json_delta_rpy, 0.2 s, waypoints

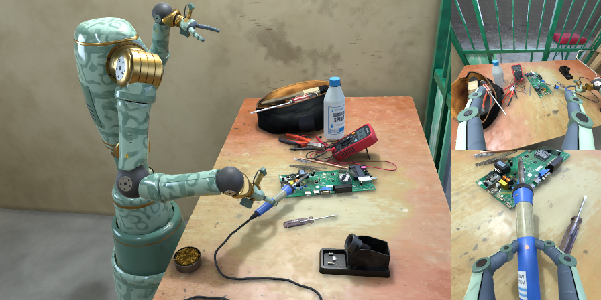R 235 -398 50, 68 7 -73, 18 -98 8, 12, tips 0 -11 95, 0 12 96. L 338 12 397, 48 -80 -37, -85 -52 2, 83, tips 0 50 96, 0 -49 97. Camera -266 -1132 734, 40 76 -50, 85 -52 -11

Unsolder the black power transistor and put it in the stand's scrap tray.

{"right": {"position": {"x": 2.4, "y": -12.0, "z": 9.7}, "rotation": {"roll": -6.6, "pitch": 0.9, "yaw": 6.0}, "grip": 0.00, "thumb": {"thumb_x": 0.0, "thumb_y": 29.0, "thumb_z": -23.0}, "index": {"index_x": 0.0, "index_y": -38.8, "index_z": -42.1}}}
